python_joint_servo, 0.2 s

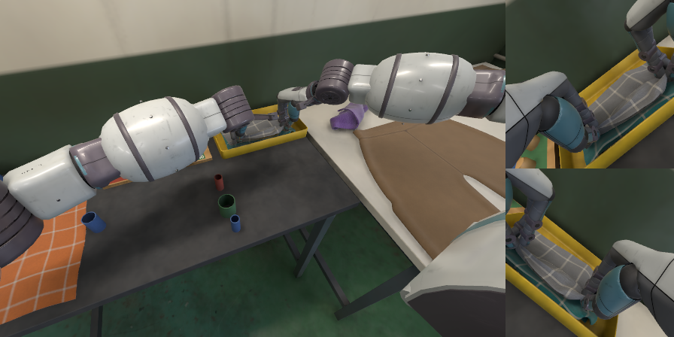R joints 78 82 -60 113 51 -45 44, 702 -470 51, 12 0 -99, 99 0 12, 0, tips 21 47 153, 29 62 155, 6 60 153. L joints 105 5 -88 92 30 -73 73, 738 -299 47, 15 -8 -99, -92 34 -17, 0, tips 24 -45 153, 29 -63 155, 7 -54 151. Torso joints 382. Head -32 49. Camera 219 -41 530, 56 -35 -75, -52 -85 0
right.servo_j([1.366, 1.431, -1.039, 1.971, 0.888, -0.784, 0.774])
right.gripper.move(0.000)
right.move_thumb(0.021, 0.047, 0.153)
right.move_index(0.029, 0.062, 0.155)
right.move_middle(0.006, 0.060, 0.153)
left.servo_j([1.831, 0.084, -1.543, 1.600, 0.525, -1.266, 1.277])
left.gripper.move(0.000)
left.move_thumb(0.024, -0.045, 0.153)
left.move_index(0.029, -0.063, 0.155)
left.move_middle(0.007, -0.054, 0.151)
torso.move(0.382)
head.move(-0.550, 0.849)

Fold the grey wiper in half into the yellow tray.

right.servo_j([1.363, 1.430, -1.042, 1.971, 0.898, -0.793, 0.767])
right.move_thumb(0.025, 0.076, 0.141)
right.move_index(0.029, 0.040, 0.145)
right.move_middle(0.007, 0.054, 0.150)
left.servo_j([1.827, 0.083, -1.544, 1.597, 0.535, -1.271, 1.270])
left.move_thumb(0.025, -0.074, 0.141)
left.move_index(0.028, -0.041, 0.145)
left.move_middle(0.007, -0.051, 0.149)
